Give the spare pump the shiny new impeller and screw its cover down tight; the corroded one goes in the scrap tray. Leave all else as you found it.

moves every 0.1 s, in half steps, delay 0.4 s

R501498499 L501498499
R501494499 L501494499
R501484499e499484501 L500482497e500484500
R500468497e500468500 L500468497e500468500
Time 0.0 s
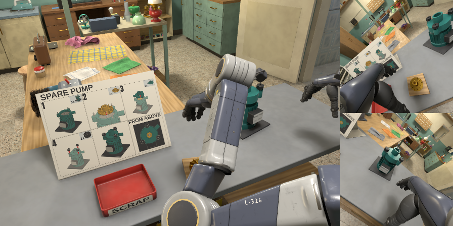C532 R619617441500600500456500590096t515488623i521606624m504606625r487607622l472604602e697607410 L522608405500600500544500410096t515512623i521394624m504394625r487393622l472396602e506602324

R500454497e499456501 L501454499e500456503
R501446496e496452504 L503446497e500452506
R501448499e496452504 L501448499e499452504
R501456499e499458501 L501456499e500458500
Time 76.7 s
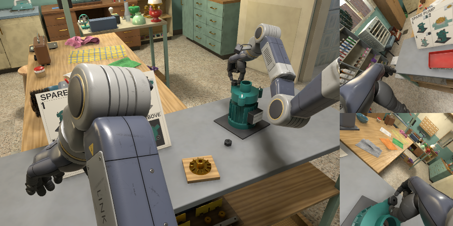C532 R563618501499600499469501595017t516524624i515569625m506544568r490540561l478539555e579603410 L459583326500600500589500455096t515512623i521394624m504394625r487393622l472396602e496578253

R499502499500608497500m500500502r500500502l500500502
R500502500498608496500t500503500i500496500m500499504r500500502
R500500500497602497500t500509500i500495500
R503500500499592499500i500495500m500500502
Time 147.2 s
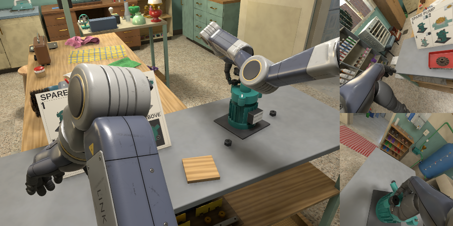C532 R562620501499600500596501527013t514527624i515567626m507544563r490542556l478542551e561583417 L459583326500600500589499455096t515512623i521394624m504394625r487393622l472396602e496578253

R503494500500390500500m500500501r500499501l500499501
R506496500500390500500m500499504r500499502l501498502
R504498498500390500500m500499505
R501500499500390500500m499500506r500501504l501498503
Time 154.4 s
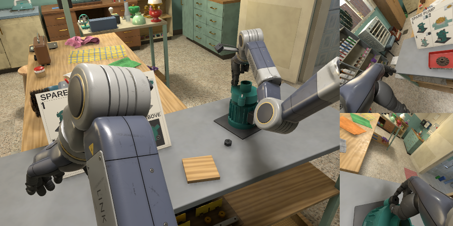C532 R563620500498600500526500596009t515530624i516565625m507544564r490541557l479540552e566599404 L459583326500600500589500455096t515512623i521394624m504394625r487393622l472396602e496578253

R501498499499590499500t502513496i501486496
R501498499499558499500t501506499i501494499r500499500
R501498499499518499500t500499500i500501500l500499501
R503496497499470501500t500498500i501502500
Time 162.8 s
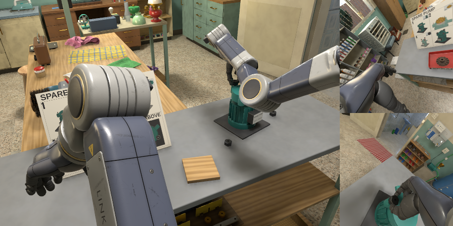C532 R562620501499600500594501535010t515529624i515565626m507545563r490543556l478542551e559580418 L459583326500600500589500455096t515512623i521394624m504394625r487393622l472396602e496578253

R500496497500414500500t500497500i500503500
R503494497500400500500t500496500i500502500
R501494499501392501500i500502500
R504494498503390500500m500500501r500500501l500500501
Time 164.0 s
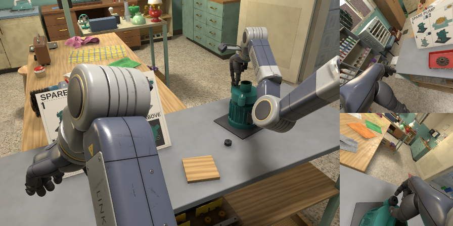C532 R562618500500600500470500596018t515523624i515570625m507543570r490541561l478540555e571600408 L459583326500600500589500455096t515512623i521394624m504394625r487393622l472396602e496578253

R504502498499392501500t500505500i500494500m500501501r500500503
R503500497499402501500t500510500
R503500497500412500500t500505500i500493500
R503500497500438500500t500500499i500497499
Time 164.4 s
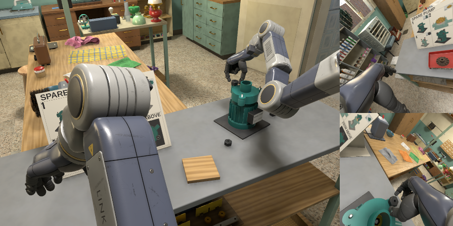C532 R562619501501600501410500543018t515524624i515570626m506543573r490540563l479539558e579592424 L459583326500600500589500455096t515512623i521394624m504394625r487393622l472396602e496578253

R503500497499472501500t500506498i501491497m500500499r500500499
Rt500513496i502485495m500500497r500500497l500500498
Rt501517495i503483494l501500497
Rm500500497r500500497
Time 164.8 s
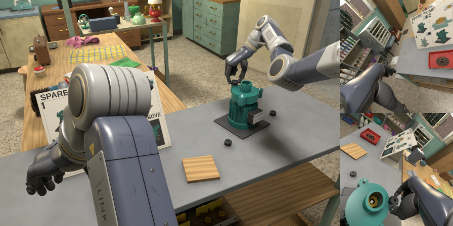C532 R562620501500600500403500475012t516528625i515566626m506544574r490540566l479539559e588577437 L459583326500600500589500455096t515512623i521394624m504394625r487393622l472396602e496578253

Ri503483495m500500497r500500497l501501497
R501496496500508500500t501520493i504478492m500500497
R501496496500538500500t502532487i506467485m500500497r500500497l500500498
R501496496500566500500t504535485i507464482m500500497r500500497l500500498e462560450
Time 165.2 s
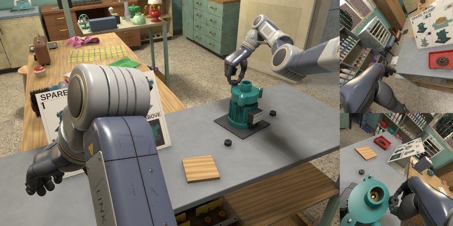C532 R562620501500600500405499469010t516529624i515564625m507544572r490540563l479539557e588576438 L459583326500600500589499455096t515512623i521394624m504394625r487393622l472396602e496578253

R501496496500580500500t505536484i506464481m500500497l500500498
R501496499500584500500m500500497r500501498l500501498
R501498499500586500500t507537483m500500497
R501498499500586500500r499501498l500501499
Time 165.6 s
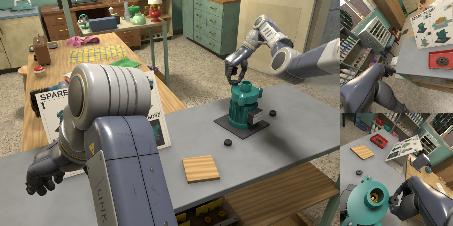C532 R562620501500600499401499487009t514529624i516564625m507544568r490540560l479539554e584584432 L459583326500600500589500455096t515512623i521394624m504394625r487393622l472396602e496578253

R503496497500586500500
R503496497500586500500t509536483m500501499r499501499l500501499e468528441
R501498499500584500500
R501496496500584500500
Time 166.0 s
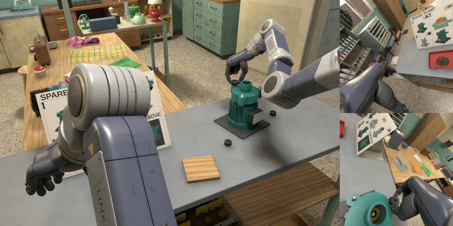C532 R562620500499600499413500549009t512530624i516563625m507544564r491541558l479540552e577595419 L459583326500600500589499455096t515512623i521394624m504394625r487393622l472396602e496578253

R501496496500578500500t510536484r500502499l500501500
R501496499499572499500
R503496497499570499500
R501496496500570500500t512536483
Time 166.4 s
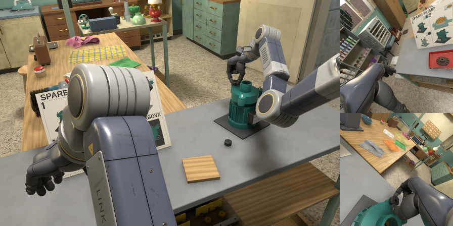C532 R562620501499600500459500591009t512530623i517563625m507545563r490542556l478541551e571600407 L459583326500600500589499455096t515512623i521394624m504394625r487393622l472396602e496578253

R501496496500570500500
R501496496499570499500
R501496496497570500500
R501496496497564500500
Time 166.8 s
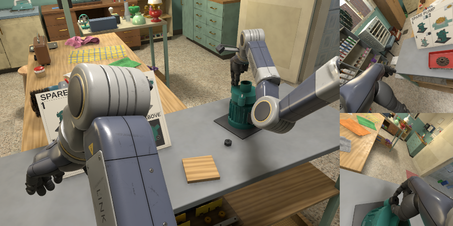C532 R562620501499600500513500599009t511530623i517563625m507545563r490543556l478542551e566599403 L459583326500600500589499455096t515512623i521394624m504394625r487393622l472396602e496578253

R503496494499540499500t516536483
hold
Rt519536483i505465482
hold
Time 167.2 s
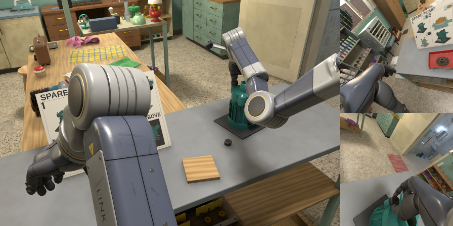C532 R562620501499600500559500580008t508530623i518563625m507545563r490543556l478542551e561593406 L459583326500600500589500455096t515512623i521394624m504394625r487393622l472396602e496578253

R501496496500500500500t520536483
hold
Rt521537482
hold
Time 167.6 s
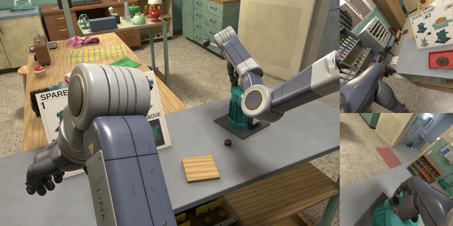C532 R562620501500600501568499574008t508530623i518563625m507545563r490543556l478542551e561593407 L459583326500600500589499455096t515512623i521394624m504394625r487393622l472396602e496578253

R501498496500500500500
Rt521538482i506466483
hold
hold
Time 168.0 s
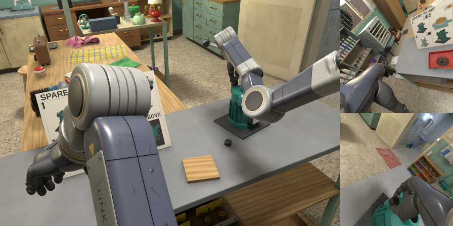C532 R562620501500600502567499574009t508530623i517563625m507545563r490543556l478542551e561593407 L459583326500600500589500455096t515512623i521394624m504394625r487393622l472396602e496578253

R501498499500500500500
hold
hold
hold
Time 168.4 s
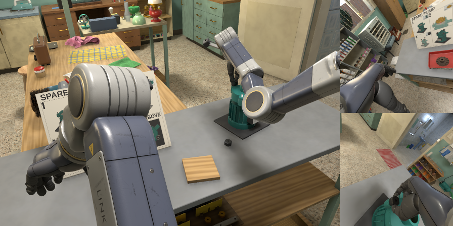C532 R562620501500600502566498575009t509530623i516563625m507545563r490543556l478542551e561593406 L459583326500600500589500455096t515512623i521394624m504394625r487393622l472396602e496578253

hold
R501496496496492502500t512520494i502482494
R503496494496478502500t501500500i500499500
R503496494499482501500t499498500i500501500
R503496494500494500500t499497500i500502500
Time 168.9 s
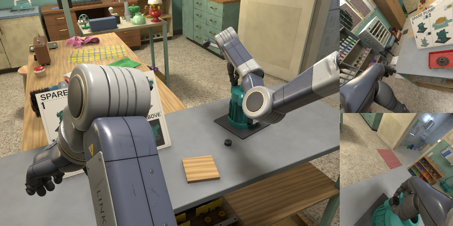C532 R562620501500600502566498575009t509530623i516563625m507545563r490543556l478542551e561593406 L459583326500600500589500455096t515512623i521394624m504394625r487393622l472396602e496578253

Rt500497500i500503500
Rt502492500i500507500m500499503r500499502l500499501
Rt504493500i500509499m500499506r500498505l501498505
R501500499t504495500i499507499r500499504l500499503
